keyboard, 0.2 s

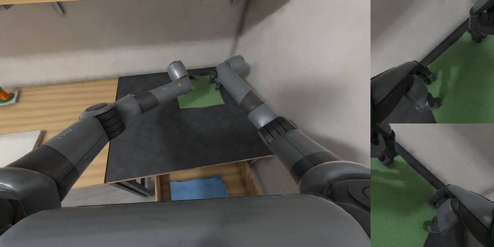R 175 570 638, 0 100 -1, -24 1 97, 45, tips 16 16 124, 26 78 125, 6 78 124, -13 41 67. L -24 571 608, 0 100 0, 7 0 -100, 45, tips 17 -16 123, 26 -78 125, 6 -78 124, -13 -40 66. Base. Head -3 57. Camera 1389, 0 84 54, 100 0 0

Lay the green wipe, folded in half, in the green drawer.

R> f2 L> f2 x1
